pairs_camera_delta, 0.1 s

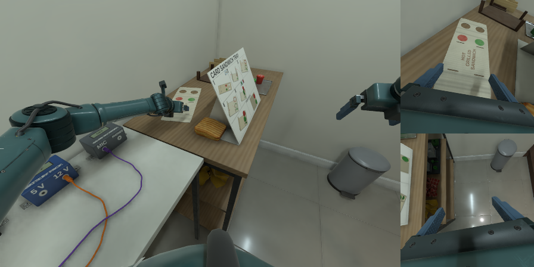R 463 -44 440, 22 35 91, 94 15 -29, 110. L -118 -123 759, 13 -10 99, 99 9 -12, 106. Base. Head 6 40. Camera 445, 0 -77 -64

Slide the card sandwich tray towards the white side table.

R: position x=+0 y=+0 z=+0 | L: position x=+3 y=+1 z=+16
